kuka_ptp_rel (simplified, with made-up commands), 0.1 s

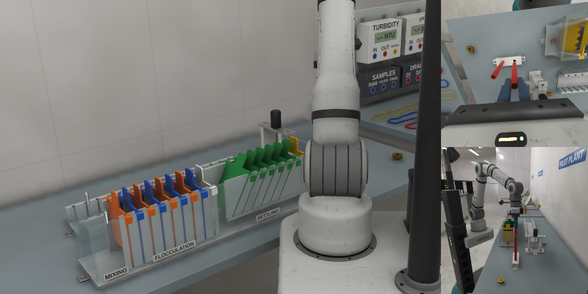R joints 94 20 95 0 64 -44, 23 -524 1042, 0 0 -100, 77 64 0, 15. Torso joints 461. Base. Camera 138 931 1422, 14 -93 -35, -99 -13 -7

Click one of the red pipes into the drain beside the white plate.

PTP_REL {A1 -0.20, A2 -1.01, A3 -2.26, A4 -0.01, A5 3.29, A6 0.20}
GRIP(0.1)
